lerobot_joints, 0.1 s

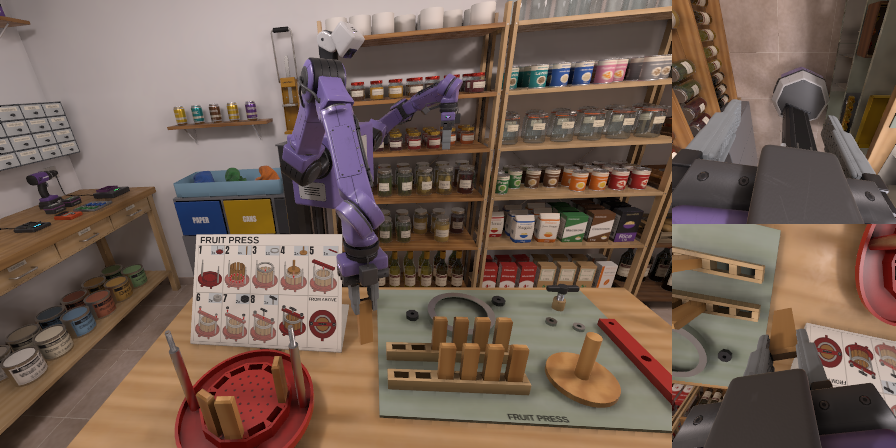R joints 149 15 -37 107 24 -47 9, 396 -514 192, 0 0 -100, -71 -71 0, 29. L joints 159 75 49 121 -15 -132 104, 375 320 382, 0 0 -100, 22 -97 0, 94. Torso joints 836. Base. Camera 642 -1009 625, -48 78 -40, 87 49 -7
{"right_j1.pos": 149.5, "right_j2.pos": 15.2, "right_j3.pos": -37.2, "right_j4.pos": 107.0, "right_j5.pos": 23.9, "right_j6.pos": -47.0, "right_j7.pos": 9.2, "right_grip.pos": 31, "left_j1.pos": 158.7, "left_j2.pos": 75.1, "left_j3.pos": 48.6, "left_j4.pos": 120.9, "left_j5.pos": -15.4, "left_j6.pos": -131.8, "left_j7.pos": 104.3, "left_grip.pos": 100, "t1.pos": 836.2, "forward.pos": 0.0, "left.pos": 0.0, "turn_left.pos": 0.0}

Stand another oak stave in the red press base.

{"right_j1.pos": 155.5, "right_j2.pos": 19.9, "right_j3.pos": -42.9, "right_j4.pos": 106.7, "right_j5.pos": 17.7, "right_j6.pos": -49.3, "right_j7.pos": -2.9, "right_grip.pos": 1, "left_j1.pos": 158.7, "left_j2.pos": 75.1, "left_j3.pos": 48.6, "left_j4.pos": 121.0, "left_j5.pos": -15.4, "left_j6.pos": -131.8, "left_j7.pos": 104.4, "left_grip.pos": 100, "t1.pos": 836.2, "forward.pos": 0.0, "left.pos": 0.0, "turn_left.pos": 0.0}
